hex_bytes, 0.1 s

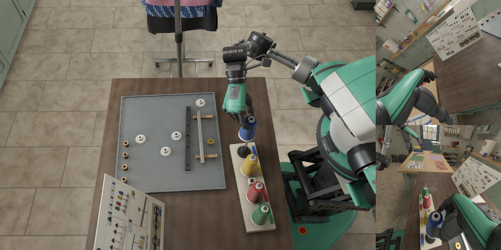R 190 878 570, 44 87 -22, -42 -1 -91, 22, tips 15 19 124, 15 68 125, 7 45 63, -10 42 56, -22 42 51. L 315 815 22, 0 100 0, 98 0 17, 96, tips 15 12 123, 21 -106 124, 4 -106 125, -13 -107 122, -28 -104 102. Base. Camera 1109, -1 84 54, 100 1 0

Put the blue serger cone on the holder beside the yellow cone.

7948078C1800800800ED5800800800800800800800800800800800800800800800800800800800800800000800800800800800800800800800800800800800800800800800800
